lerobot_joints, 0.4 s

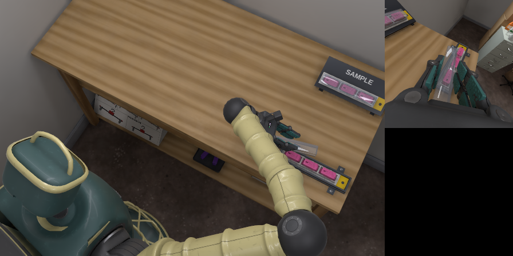R joints 133 38 45 120 71 99 134, 709 -318 111, 37 -73 -58, -89 -45 1, 32. Torso joints 491. Camera 123 -471 1567, 26 27 -93, 67 -74 -3
{"j1.pos": 132.7, "j2.pos": 37.7, "j3.pos": 44.5, "j4.pos": 120.4, "j5.pos": 71.4, "j6.pos": 99.1, "j7.pos": 133.8, "grip.pos": 29, "t1.pos": 491.2}

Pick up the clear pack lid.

{"j1.pos": 135.6, "j2.pos": 38.5, "j3.pos": 35.8, "j4.pos": 113.9, "j5.pos": 75.3, "j6.pos": 97.8, "j7.pos": 135.8, "grip.pos": 20, "t1.pos": 491.5}
